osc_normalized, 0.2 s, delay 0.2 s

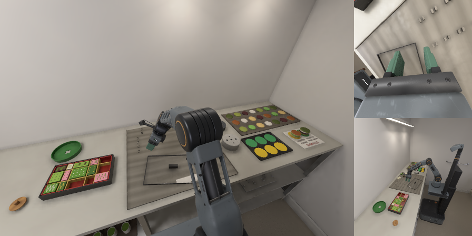R 553 121 114, 10 47 -88, 91 -39 -11, 48. Base. Head -18 37. Camera 23 140 682, 76 -25 -60, -31 -95 0

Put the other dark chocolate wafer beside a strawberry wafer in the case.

[0.179, -0.277, -0.021, -0.095, 0.075, -0.286, -0.01, 0.000, 0.000, 0.000, 0.000, 0.000]
